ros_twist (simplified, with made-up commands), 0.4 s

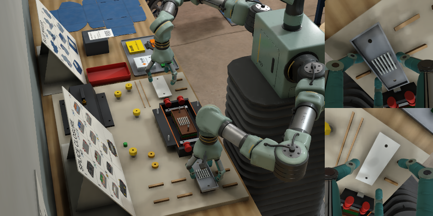R 424 -284 79, 0 0 -100, -100 0 0, 90, tips 0 -53 147, 46 27 147, -46 27 146. L 424 276 62, 0 0 -100, 100 0 0, 70, tips 0 48 147, 35 -21 146, -34 -22 146. Base. Camera 851 1388 1291, -19 -76 -62, -96 26 -2

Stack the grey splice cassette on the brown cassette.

right_twist: {linear: {x: 0.000, y: -0.001, z: -0.001}, angular: {x: 0.00, y: 0.00, z: 0.00}}
right_gripper: {position: 0.091}
right_thumb: {thumb_x: 0.000, thumb_y: 0.000, thumb_z: 0.000}
right_index: {index_x: 0.000, index_y: 0.000, index_z: 0.000}
right_middle: {middle_x: 0.000, middle_y: 0.000, middle_z: 0.000}
left_twist: {linear: {x: -0.014, y: -0.254, z: 0.098}, angular: {x: 0.00, y: 0.00, z: 0.00}}
left_gripper: {position: 0.055}
left_thumb: {thumb_x: 0.000, thumb_y: 0.000, thumb_z: 0.000}
left_index: {index_x: 0.003, index_y: 0.001, index_z: 0.000}
left_middle: {middle_x: -0.004, middle_y: 0.002, middle_z: 0.001}
cmd_vel: {linear: {x: 0.000, y: 0.000}, angular: {z: 0.000}}
